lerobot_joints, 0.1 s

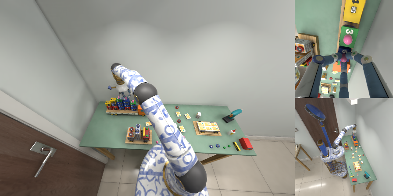R joints -38 54 1 51 -1 80 58, 528 361 209, -7 -6 -100, 94 -33 -5, 12, tips 0 -14 145, 12 6 146, -12 7 145. Torso joints 578. Base. Camera 18 155 800, 66 4 -75, 6 -100 0
{"j1.pos": -37.5, "j2.pos": 53.8, "j3.pos": 0.6, "j4.pos": 51.3, "j5.pos": -0.8, "j6.pos": 80.3, "j7.pos": 57.5, "grip.pos": 8, "thumb_x.pos": 0.0, "thumb_y.pos": -14.0, "thumb_z.pos": 144.5, "index_x.pos": 12.2, "index_y.pos": 6.4, "index_z.pos": 145.7, "middle_x.pos": -11.7, "middle_y.pos": 7.1, "middle_z.pos": 144.9, "t1.pos": 578.4, "forward.pos": 0.0, "left.pos": 0.0, "turn_left.pos": 0.0}

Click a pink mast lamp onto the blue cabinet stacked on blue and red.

{"j1.pos": -37.7, "j2.pos": 53.9, "j3.pos": 0.6, "j4.pos": 51.6, "j5.pos": -0.7, "j6.pos": 80.0, "j7.pos": 57.6, "grip.pos": 0, "thumb_x.pos": 1.0, "thumb_y.pos": -1.0, "thumb_z.pos": 137.5, "index_x.pos": -3.7, "index_y.pos": -3.6, "index_z.pos": 135.7, "middle_x.pos": 4.7, "middle_y.pos": -3.8, "middle_z.pos": 134.1, "t1.pos": 578.2, "forward.pos": 0.0, "left.pos": -0.1, "turn_left.pos": 0.0}
